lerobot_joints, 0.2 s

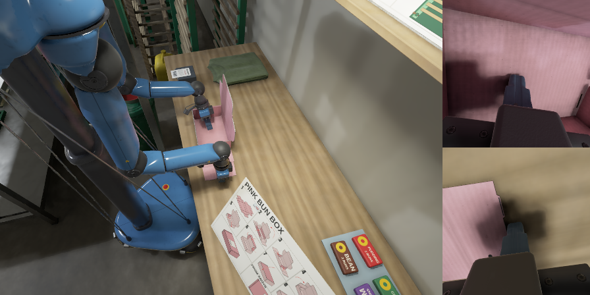R joints 5 -11 94 0 -83 8, 352 -244 12, 0 -1 -100, -23 -97 1, 0. L joints -13 -3 84 19 -72 -6, 421 68 17, 10 -34 -94, -26 -92 30, 0. Torso joints 830. Base. Camera 148 -725 970, 23 54 -81, 91 -41 -1
{"right_j1.pos": 5.4, "right_j2.pos": -11.2, "right_j3.pos": 94.0, "right_j4.pos": -0.5, "right_j5.pos": -83.0, "right_j6.pos": 7.8, "right_grip.pos": 0, "left_j1.pos": -12.7, "left_j2.pos": -2.5, "left_j3.pos": 83.7, "left_j4.pos": 18.8, "left_j5.pos": -71.9, "left_j6.pos": -5.7, "left_grip.pos": 0, "t1.pos": 830.5, "forward.pos": 0.0, "left.pos": 0.0, "turn_left.pos": 0.0}

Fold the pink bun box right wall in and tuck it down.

{"right_j1.pos": 3.8, "right_j2.pos": -10.6, "right_j3.pos": 93.0, "right_j4.pos": -0.1, "right_j5.pos": -82.8, "right_j6.pos": 9.2, "right_grip.pos": 0, "left_j1.pos": -12.7, "left_j2.pos": -2.1, "left_j3.pos": 82.0, "left_j4.pos": 18.8, "left_j5.pos": -70.7, "left_j6.pos": -6.0, "left_grip.pos": 0, "t1.pos": 829.5, "forward.pos": 0.1, "left.pos": 0.1, "turn_left.pos": 0.0}
